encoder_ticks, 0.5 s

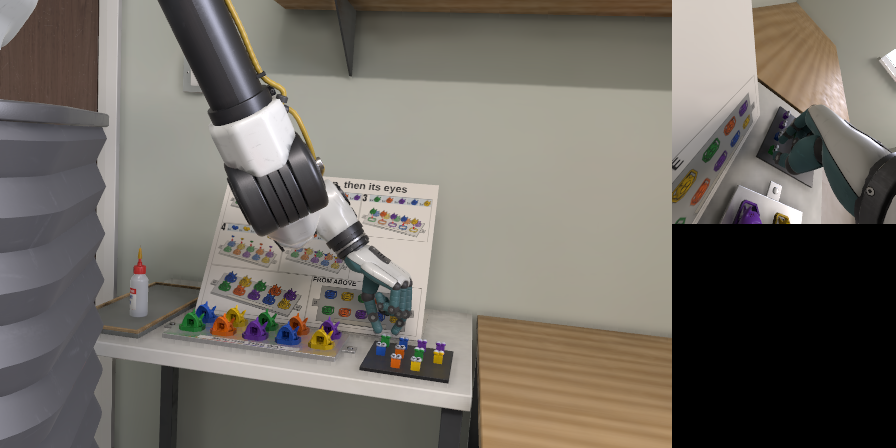R joints 5 29 69 -9 -90 110, 315 -566 40, -2 -4 -100, -42 -91 5, 5, tips 15 32 125, 16 61 125, 6 44 74, -10 40 66, -22 39 60. Torso joints 461. Base. Camera -623 -263 336, 97 -21 -13, -21 -98 6
2109,2374,2838,1945,1028,3296,5,15,32,125,16,61,125,6,44,74,-10,40,66,-22,39,60,461,0,0,2048

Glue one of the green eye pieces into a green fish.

2118,2364,2807,1934,1052,3299,5,15,32,125,16,62,125,6,44,73,-10,40,66,-22,39,60,461,0,0,2048
